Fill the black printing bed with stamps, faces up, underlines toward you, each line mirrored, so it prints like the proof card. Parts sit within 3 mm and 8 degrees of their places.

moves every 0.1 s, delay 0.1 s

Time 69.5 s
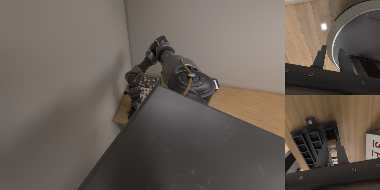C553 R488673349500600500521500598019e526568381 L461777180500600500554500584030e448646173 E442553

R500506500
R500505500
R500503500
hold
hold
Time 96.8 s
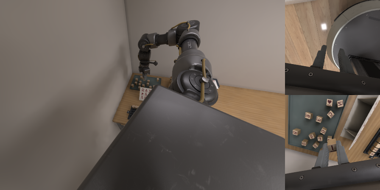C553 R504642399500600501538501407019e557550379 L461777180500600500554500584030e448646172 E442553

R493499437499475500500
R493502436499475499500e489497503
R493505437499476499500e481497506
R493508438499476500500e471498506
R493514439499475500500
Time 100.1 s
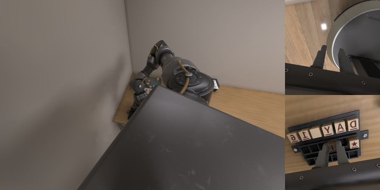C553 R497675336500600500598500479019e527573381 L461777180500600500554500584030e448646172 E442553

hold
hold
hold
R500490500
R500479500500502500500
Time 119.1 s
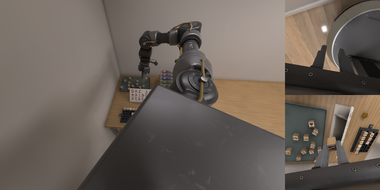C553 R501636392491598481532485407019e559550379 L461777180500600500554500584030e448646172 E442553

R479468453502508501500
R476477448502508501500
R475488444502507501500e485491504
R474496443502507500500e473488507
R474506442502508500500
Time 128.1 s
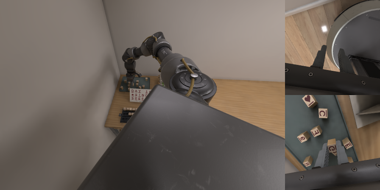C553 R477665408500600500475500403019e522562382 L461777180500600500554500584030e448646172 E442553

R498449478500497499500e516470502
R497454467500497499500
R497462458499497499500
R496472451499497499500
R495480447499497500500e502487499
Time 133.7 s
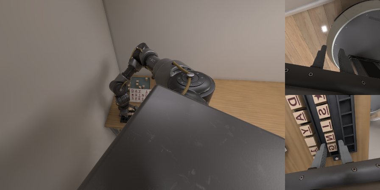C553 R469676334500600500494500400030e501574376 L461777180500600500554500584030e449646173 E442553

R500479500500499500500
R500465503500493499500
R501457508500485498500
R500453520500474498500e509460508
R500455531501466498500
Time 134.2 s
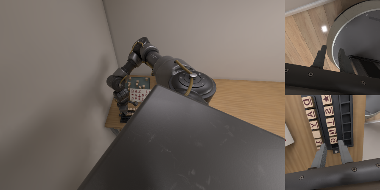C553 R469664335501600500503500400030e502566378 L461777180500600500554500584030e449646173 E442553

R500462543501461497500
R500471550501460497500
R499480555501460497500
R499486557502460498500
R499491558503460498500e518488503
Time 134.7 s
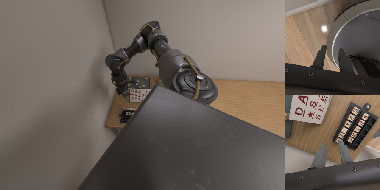C553 R469646356504600503562500421030e513551381 L461777180500600500554500584030e449646173 E442553

R499494560503460499500e516490502
R499498560503460499500e512493501
R499501560503460499500
R498504559504460500500
R498508559504460501500
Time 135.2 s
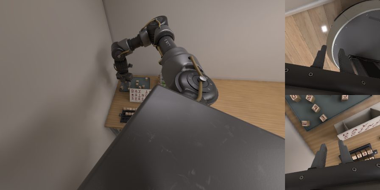C553 R469644385502600509597500476030e521547382 L461777180500600500554500584030e448646173 E442553

R499514557504463501500
R499521555503467501500
R499532548503472501500
R499541539503476501500
R499542524502484500500
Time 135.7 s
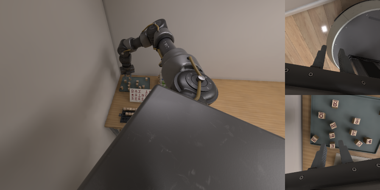C553 R468652413495599512594501535030e520551382 L461777180500600500554500584030e448646172 E442553

R499537512501491500500
R499526503
R500516499501499501500
R500507499
hold
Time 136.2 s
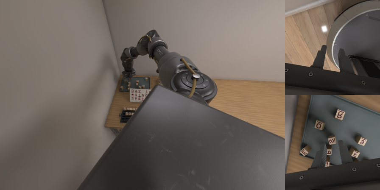C553 R469667419493599513587500549030e514561381 L461777180500600500554500584030e449646172 E442553

hold
hold
R498507502
R497514504
R498519503
R498518501
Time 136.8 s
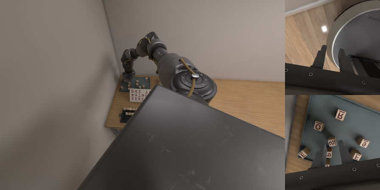C553 R468670420492599513587500549030e512564381 L461777180500600500554500584030e448646173 E442553

R500514500
R500508500500500500479
hold
R500501500
hold
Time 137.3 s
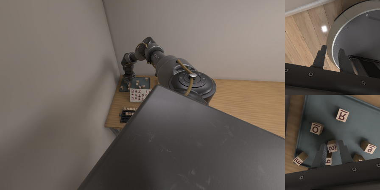C553 R468676420492599513587500549026e510568379 L461777180500600500554500584030e448646172 E442553

hold
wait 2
R500494500
R500486500
R500477500
R500471498
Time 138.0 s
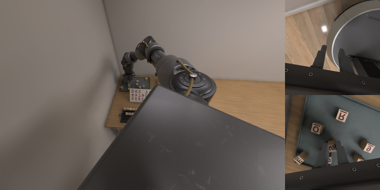C553 R468674420493599513587500549019e511567380 L461777180500600500554500584030e449646172 E442553

R502461495500504500500
R503452490500510500500
R506449479500519500500
R509453467499525499500
R512461456499530499500
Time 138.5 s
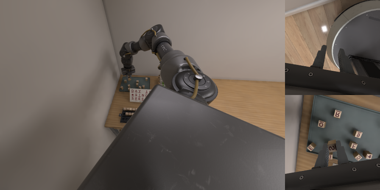C553 R469655416494599515593501537019e520554382 L461777180500600500554500584030e449646172 E442553

R513469449499532499500
R514478445499533499500
R515484443499533499500e505492500
R516490441499533500500e498489499
R516494440499533499500e491486499
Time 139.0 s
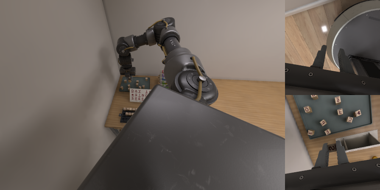C553 R475640392502599515599501486019e529548383 L461777180500600500554500584030e449646173 E442553

R516497440499532499500e483485498
R516499439499533499500e480490498
R516502439499533499500e477495498
R517505439499533499500e472502497
R517508440499533499500e468506496
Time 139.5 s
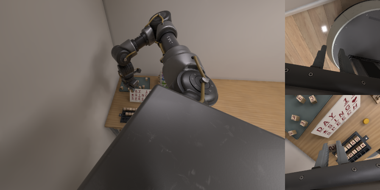C553 R482638363509599512577501436019e522542382 L461777180500600500554500584030e449646173 E442553

R516512440499533499500e463510495
R516517441499533499500
R515524443499533499500
R513533450499533500500
R511541458499532500500
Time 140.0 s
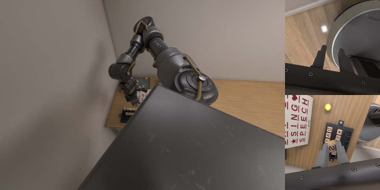C553 R490645335514599506532501405019e503549379 L461777180500600500554500584030e449646173 E442553

R508547471499526500500
R505547483500518500500
R503539493500509501500
R501529497500504501500
R500517499
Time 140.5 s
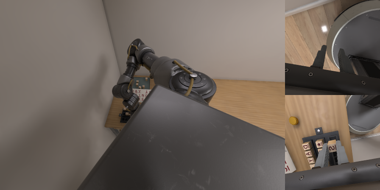C553 R493666322516599499494500400019e496570374 L461777180500600500554500584030e449646173 E442553

R500509500
hold
R500501500
hold
hold
R500501500
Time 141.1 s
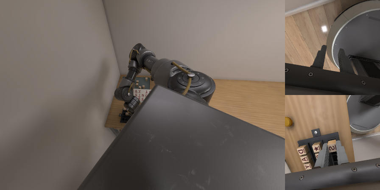C553 R493671322515599499493500400019e498574374 L461777180500600500554500584030e449646173 E442553

R500502500
R500503500
R500504500
R500506500
R500506500
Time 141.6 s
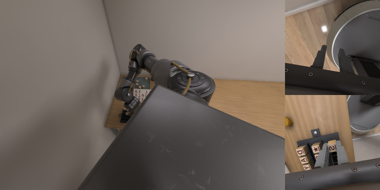C553 R493673322515599499493500400019e498575374 L461777180500600500554500584030e449646173 E442553

R500506500
R500506500
R500505500
hold
hold
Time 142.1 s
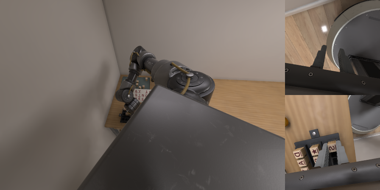C553 R493676322515599499493500400019e498577374 L461777180500600500554500584030e449646173 E442553

R500500500500500500511
hold
hold
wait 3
R500490500
R500478500500499500500
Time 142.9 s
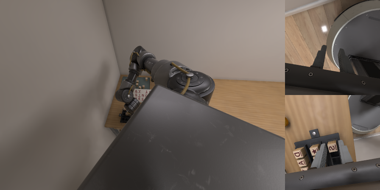C553 R493676322515599499493500400030e498577374 L461777180500600500554500584030e449646173 E442553

R499465503500494500500
R497457508500488501500
R494454518500480502500
R492455528500474502500
R490462539499471502500
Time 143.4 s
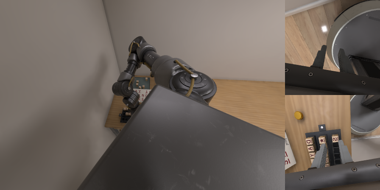C553 R492659325513599501508500400030e499564377 L461777180500600500554500584030e449646173 E442553

R487469546499470502500
R485478551499470502500e544473510
R484483553499470502500
R484489554499470502500
R483492555499469502500
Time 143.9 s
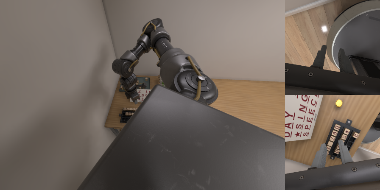C553 R486644347508600505555499416030e517549382 L461777180500600500554500584030e448646172 E442553

R484496555499469502500
R483498555499469502500
R483501556499469502500e508497500
R483504556499469501500
R483507555499470501500
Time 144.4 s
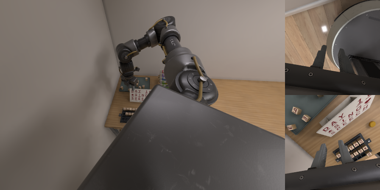C553 R478642374503600504589499455030e529547383 L461777180500600500554500584030e448646172 E442553

R483512553498470501500
R485518552498469501500
R486525549499470500500
R488534542499472500500
R489541533499475500500
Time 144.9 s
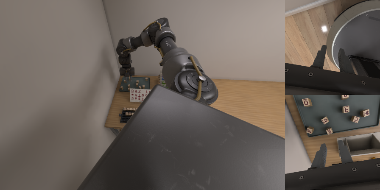C553 R471649401500600501600500504030e521550382 L461777180500600500554500584030e449646173 E442553

R493542520500483500500
R496537509501492500500
R499526502501497500500
R500516499
R500507499
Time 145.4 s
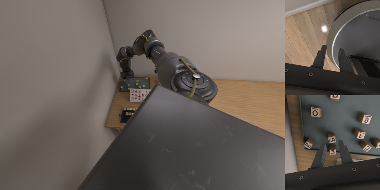C553 R468666410501600500596500529030e509561380 L461777180500600500554500584030e449646172 E442553

hold
hold
hold
R499507500
R498514501
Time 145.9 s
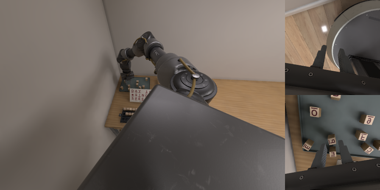C553 R468668410500600500596500529030e508562380 L461777180500600500554500584030e449646173 E442553

R498519501
R499519501
R500514500
R500507499500500500479
R499502499
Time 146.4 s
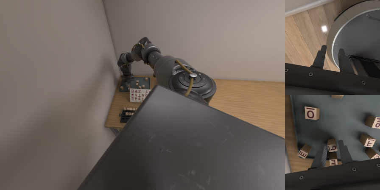C553 R467676411500600500596500529030e505568378 L461777180500600500554500584030e449646172 E442553

R500501500
R500501500
hold
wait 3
R500495500
R500487500
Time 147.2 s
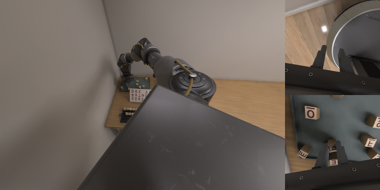C553 R467677411501600500596499529019e504569378 L461777180500600500554500584030e449646173 E442553

R500478500
R500471499
R501461497500498500500
R502452493499495500500
R504448484499490500500
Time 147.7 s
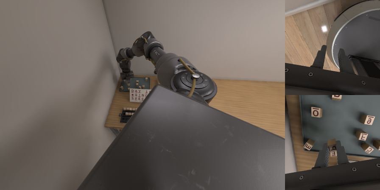C553 R467665410500600501595500530019e509561380 L461777180500600500554500584030e449646173 E442553

R506450475500486500500
R509456464500484500500
R511464457499483499500
R511473451499482499500
R511480447499481500500
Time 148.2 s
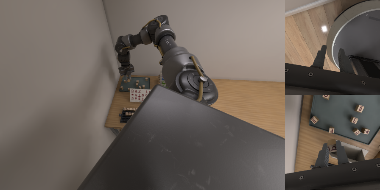C553 R470643397500600501586500550019e523546383 L461777180500600500554500584030e449646173 E442553

R513487444499481500500
R514492442499482500500e509493499
R514495442499482499500
R513499442499482499500
R512502442499482499500
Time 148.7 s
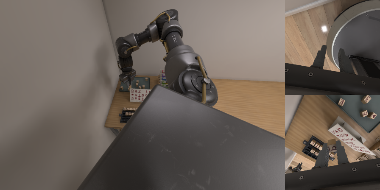C553 R476636370500600501567500575019e530541382 L461777180500600500554500584030e448646172 E442553

R513506441499481500500
R513510443499482500500
R513515444499482500500
R512522447499482500500
R511529451499482500500e450525493
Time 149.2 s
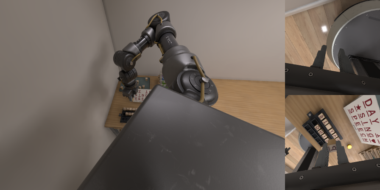C553 R482639342500600500540500591019e519543382 L461777180500600500554500584030e448646172 E442553

R509538459500482500500
R508544468500482500500
R506548479500486500500
R503546489499491500500
R501538496
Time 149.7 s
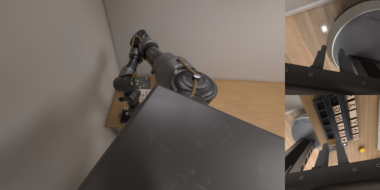C553 R487658324500600500511500599019e500562377 L461777180500600500554500584030e449646173 E442553

R501528499500498501500
R500517500
R500510500
hold
R500501500
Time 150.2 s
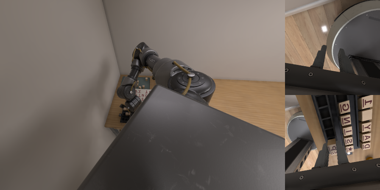C553 R487671322500600500507500600019e502574376 L461777180500600500554500584030e449646173 E442553

hold
hold
R500500499
R500501499
R500503499
R500505499e497501499
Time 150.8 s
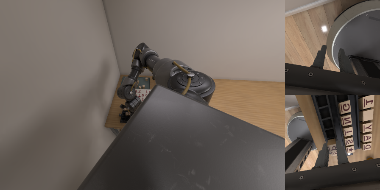C553 R487672322500600500507500600019e502574376 L461777180500600500554500584030e449646173 E442553

R500506499
R500506500
R500506500
R500506500
R500504500
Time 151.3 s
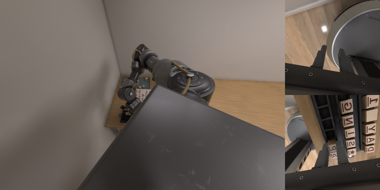C553 R487675322500600500507500600019e502576375 L461777180500600500554500584030e449646173 E442553

R500502500
hold
hold
R500500500500500500511
hold
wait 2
